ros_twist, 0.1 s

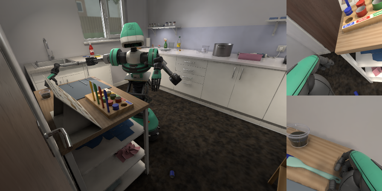R 485 -718 868, 23 33 -92, 84 -54 1, 12, tips 17 28 106, 18 66 108, 6 43 74, -10 40 66, -21 39 60. L 420 267 921, 0 0 -100, -100 0 0, 96, tips 15 12 123, 21 -106 124, 4 -106 125, -13 -107 122, -28 -104 102. Base. Camera 1386 421 1347, -86 -22 -46, -24 97 -3

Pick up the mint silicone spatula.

right_twist: {linear: {x: 0.002, y: 0.003, z: -0.047}, angular: {x: 0.00, y: 0.00, z: 0.00}}
right_gripper: {position: 0.012}
right_thumb: {thumb_x: 0.000, thumb_y: 0.000, thumb_z: 0.000}
right_index: {index_x: 0.000, index_y: 0.000, index_z: 0.000}
right_middle: {middle_x: 0.000, middle_y: 0.000, middle_z: 0.000}
right_ring: {ring_x: 0.000, ring_y: 0.000, ring_z: 0.000}
right_little: {little_x: 0.000, little_y: 0.000, little_z: 0.000}
left_twist: {linear: {x: 0.000, y: 0.000, z: 0.000}, angular: {x: 0.00, y: 0.00, z: 0.00}}
left_gripper: {position: 0.096}
left_thumb: {thumb_x: 0.000, thumb_y: 0.000, thumb_z: 0.000}
left_index: {index_x: 0.000, index_y: 0.000, index_z: 0.000}
left_middle: {middle_x: 0.000, middle_y: 0.000, middle_z: 0.000}
left_ring: {ring_x: 0.000, ring_y: 0.000, ring_z: 0.000}
left_little: {little_x: 0.000, little_y: 0.000, little_z: 0.000}
cmd_vel: {linear: {x: 0.000, y: 0.000}, angular: {z: 0.00}}
